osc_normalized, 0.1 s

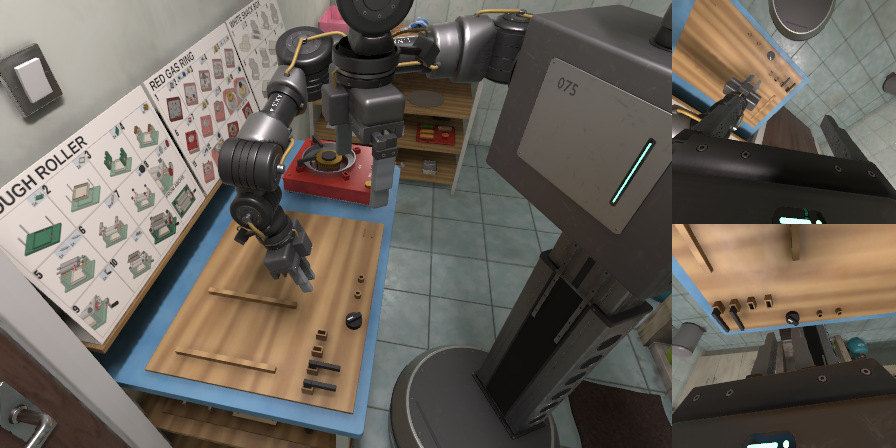R 512 -151 160, -33 20 -92, -43 -90 -4, 21. L 455 -48 487, 0 0 -100, 0 100 0, 110. Base. Camera 621 331 779, -24 -69 -69, -94 33 0

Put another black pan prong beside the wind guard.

[0.031, 0.130, -0.010, -0.005, 0.028, -0.029, 0.61, 0.000, 0.000, 0.000, 0.000, 0.000, 0.000, -1.00, 0.000, 0.000, 0.000]
